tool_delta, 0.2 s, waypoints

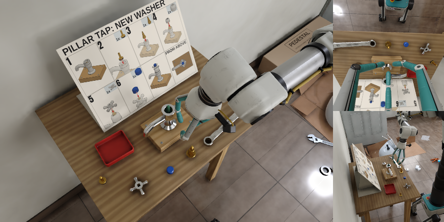R 53 663 369, -20 97 16, -97 -17 -20, 28, tips 0 -20 200, 18 10 200, -18 10 200. Base. Camera 1633, 0 85 53, 100 0 0

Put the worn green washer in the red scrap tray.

R486506492493495557501t500500500i501500500m500499500 B500500500
